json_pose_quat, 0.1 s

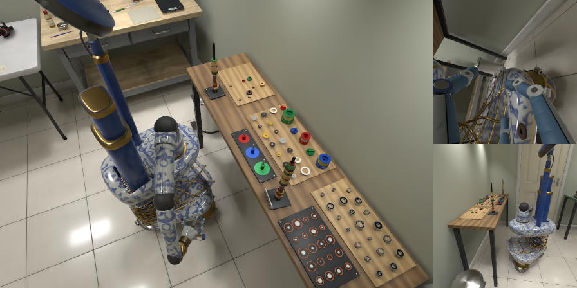R -2 -297 354, 87 41 -28, -29 -4 -96, 85, tips 0 -60 147, 8 5 146, -71 41 139. Base. Camera -251 -774 1760, 37 46 -81, 77 -63 -1
{"arm": {"position": [-0.002, -0.297, 0.354], "rotation": [0.522, -0.654, 0.458, -0.300], "gripper": 0.085, "thumb": [0.000, -0.060, 0.147], "index": [0.008, 0.005, 0.146], "middle": [-0.071, 0.041, 0.139]}, "base": [0.000, 0.000, 0.000]}

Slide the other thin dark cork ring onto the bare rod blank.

{"arm": {"position": [-0.002, -0.297, 0.347], "gripper": 0.086, "index": [0.009, 0.005, 0.147], "middle": [-0.073, 0.042, 0.139]}}
